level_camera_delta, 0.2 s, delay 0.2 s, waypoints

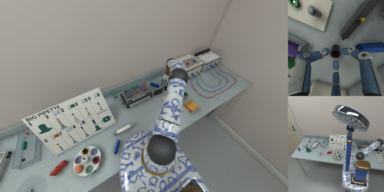R 209 751 716, 1 100 0, -52 0 85, 38, tips 0 -27 146, 23 13 146, -23 13 146. Base. Camera 1597, 0 78 62, 100 0 0

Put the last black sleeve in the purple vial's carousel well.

R500510500500499500491t500505501i496498501m504497501 B500500500
